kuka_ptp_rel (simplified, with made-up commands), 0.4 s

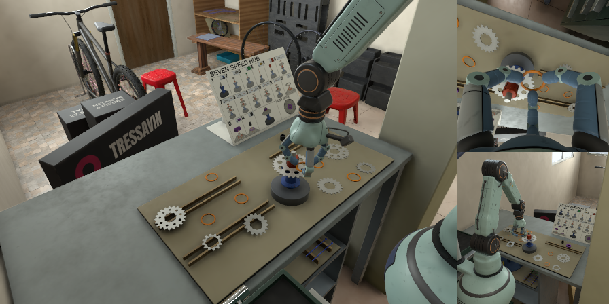R joints -6 14 129 -1 32 -69, 364 41 990, 1 0 -100, 23 97 0, 34, tips 0 -26 133, 22 13 132, -21 12 132. Torso joints 319. Base. Camera -4 570 1490, 65 -50 -58, -63 -77 -4

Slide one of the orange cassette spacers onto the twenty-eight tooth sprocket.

PTP_REL {A1 5.21, A2 6.58, A3 -10.54, A4 1.04, A5 3.92, A6 -6.09}
GRIP(19.6)
